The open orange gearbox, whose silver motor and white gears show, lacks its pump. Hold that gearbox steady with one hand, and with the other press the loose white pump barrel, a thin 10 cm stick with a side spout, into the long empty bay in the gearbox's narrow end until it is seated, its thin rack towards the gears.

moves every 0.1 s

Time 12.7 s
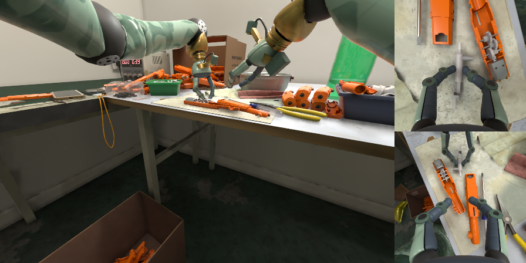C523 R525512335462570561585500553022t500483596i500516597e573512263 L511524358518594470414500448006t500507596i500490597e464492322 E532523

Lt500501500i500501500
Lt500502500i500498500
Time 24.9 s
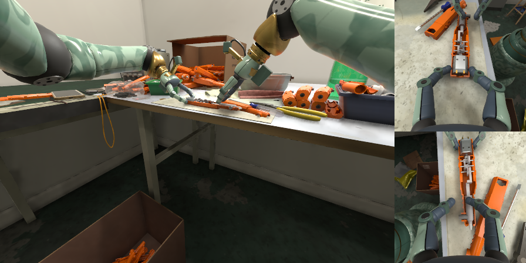C523 R518520335450580533556501583014t500488596i500512597e566508268 L499524352568558454444500417021t500516596i500484596e444499314 E532523

R500503499
R501503499
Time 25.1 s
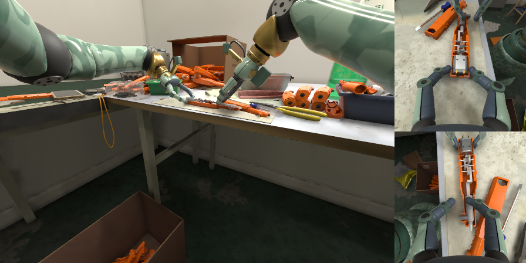C523 R518520335450580533556500583014t500488596i500512597e566508268 L499524352568558454444500417021t500516596i500484596e444499314 E532523

R501503499
hold
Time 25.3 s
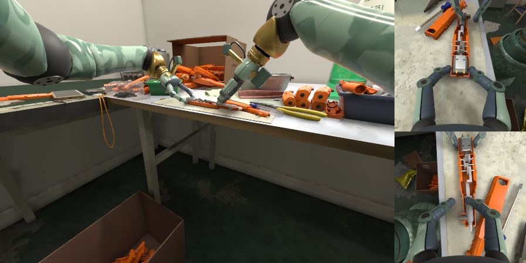C523 R518521335450580533556500583013t500488596i500511596e566508268 L499524352568558454444500417021t500516596i500484596e444499314 E532523

Ri500501501
Ri500502501
hold
Lt500490496i500513496
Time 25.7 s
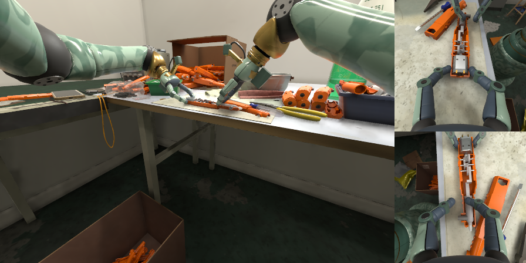C523 R518521335450580533556500583013t500488596i500511596e566508268 L499524352568558454444500417021t500516596i500484596e444499314 E532523

R500500499 Lt500496499i500505499
R500497499 Lt500501500i500499500
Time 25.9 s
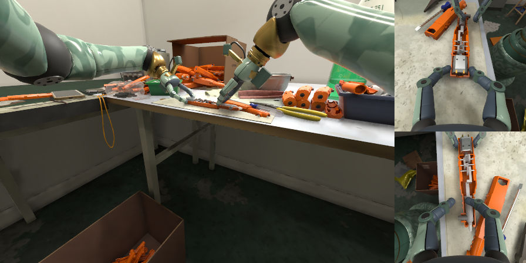C523 R518520335450580533556500583013t500488596i500511596e566508268 L499524352568558454444500417022t500516596i500483597e444499314 E532523

R500493499i500503501 Lt500504500i500497500
R500491498i500501500 Lt500505500i500496500
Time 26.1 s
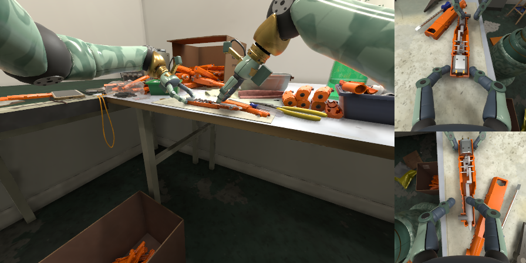C523 R518519335450580533556501583015t500488596i500513597e566507269 L499524352568558454444500417025t500518596i500482597e444499314 E532523

R500494498i500499500 Lt500507500i500493500
R500498499i500499500 Li500495500
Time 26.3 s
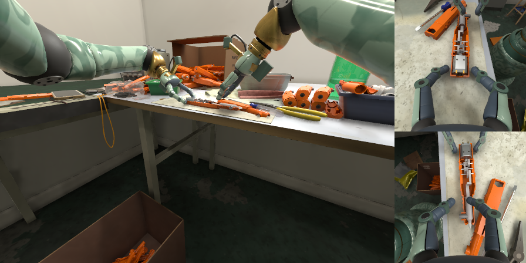C523 R518518335450580533556500583015t500488596i500513597e566507269 L499524352568558454444500417031t500521596i500479597e444499314 E532523

hold
hold
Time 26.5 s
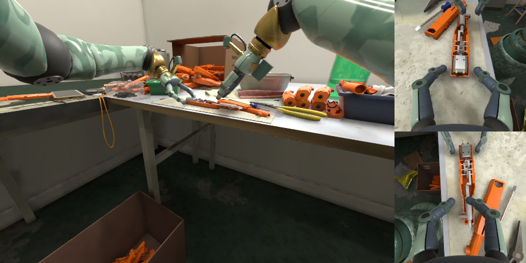C523 R518517335450580533556500583014t500488596i500513597e566507269 L499524352568558454444500417036t500524596i500477597e444499314 E532523

R501496498t500493500i500506500 L499495500
R502491498t500488500i500511500 L497489501
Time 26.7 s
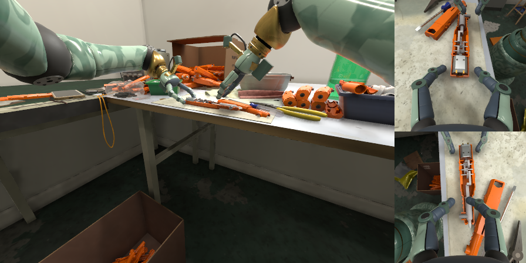C523 R518517335450580533556501583014t500488596i500513597e567506269 L499523352568558454444500417037t500525596i500476597e444499314 E532523

R503484497 L493482503
R504478496 L490477506
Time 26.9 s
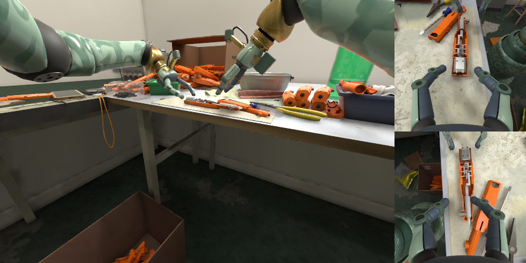C523 R519515335450580533556501583029t500480596i500519597e567505270 L498520353568558454444500417037t500525596i500476597e444497314 E532523

R505474496 L487475508
R505473496 L486475508
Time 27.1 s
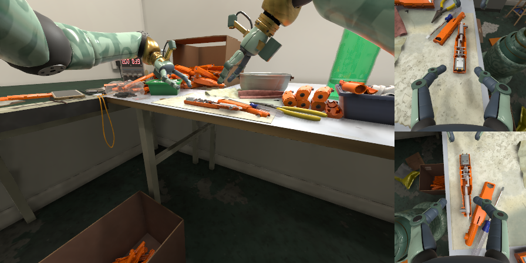C523 R520508334451580533556500583036t500476596i500523597e568502270 L495513355568558454444500417037t500525596i500476597e445495315 E532523

R505473496 L486475508
R505475496 L487476508
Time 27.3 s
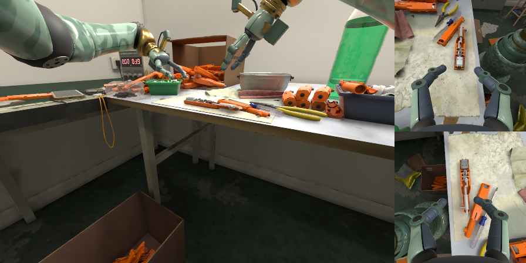C523 R521502333450580533556500583037t500476596i500523597e568499271 L492508357568558454444500417037t500525596i500476597e446492317 E532523

R504482496 L490481506
R502489497 L493487503
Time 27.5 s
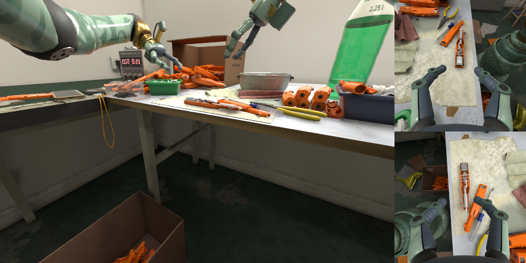C523 R522497333450580533556500583037t500476596i500523597e569497272 L489503359568558454444500417037t500525596i500476597e447490318 E532523

R501494498 L497494500
hold
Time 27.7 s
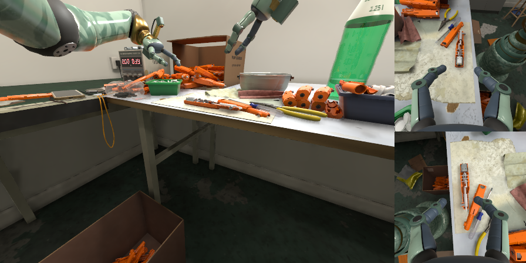C523 R522496333450580533556500583037t500476596i500523597e569496272 L488502359568558454444500417037t500525596i500476597e447489318 E532523

L500500499
hold
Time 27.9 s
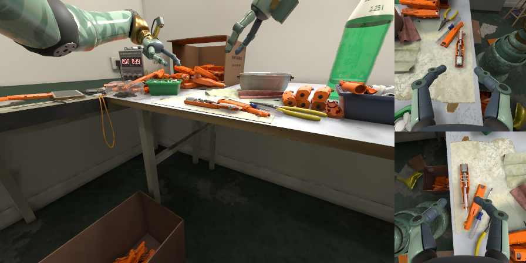C523 R522496333450580533556500583037t500476596i500523597e569496272 L488502359568558454444500417037t500525596i500476597e448489318 E532523

hold
hold
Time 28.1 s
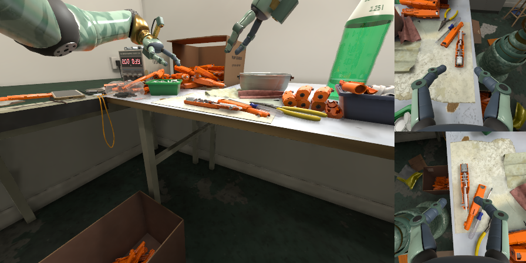C523 R522496333450580533556500583037t500476596i500523597e569496272 L488502360568558454444500417037t500525596i500476597e448489318 E532523

hold
hold
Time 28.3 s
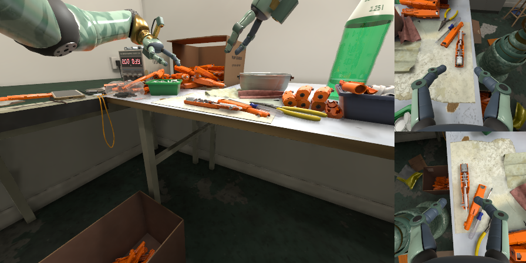C523 R522496333450580533556500583037t500476596i500523597e569496272 L488502360568558454444500417037t500525596i500476597e448489318 E532523

hold
hold
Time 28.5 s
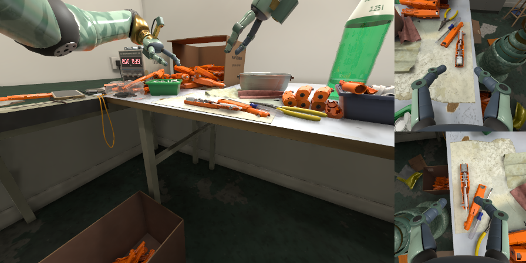C523 R522496333450580533556501583037t500476596i500523597e569496272 L488502360568558454444500417037t500525596i500476597e448489318 E532523

hold
hold
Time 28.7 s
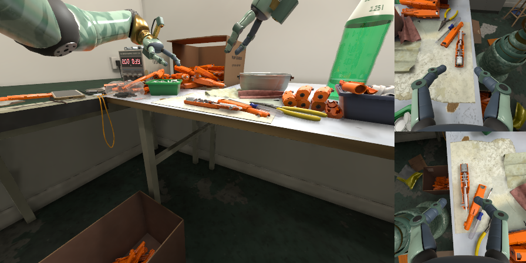C523 R522496333450580533556501583037t500476596i500523597e569496272 L488502360568558454444500417037t500525596i500476597e448489318 E532523

done
